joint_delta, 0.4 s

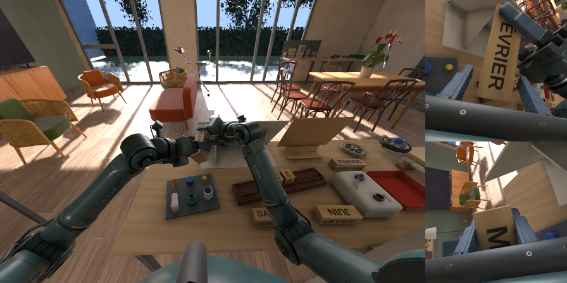R joints 32 2 -18 104 -152 70 52, 590 -25 266, 71 56 -44, -2 -60 -80, 48. L joints 40 24 -41 121 -141 71 59, 490 3 262, 58 -61 -54, -25 -77 59, 73. Torso joints 423. Base. Camera 116 -9 584, 79 -8 -61, -10 -99 0

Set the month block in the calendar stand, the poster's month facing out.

R500500500500501501501490 L501491494484492491496500 B500500500
